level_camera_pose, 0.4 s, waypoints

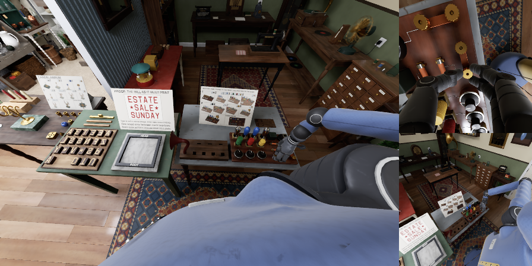R 511 807 391, -1 100 0, -35 -1 -94, 12, tips 0 -16 177, 15 18 178, -15 18 178. Base. Head -20 54. Camera 877, 0 81 58, 100 1 0
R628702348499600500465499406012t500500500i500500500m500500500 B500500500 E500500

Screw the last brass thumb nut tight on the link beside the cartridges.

R628702347499600500411500455000t500507498i500497499m500496499
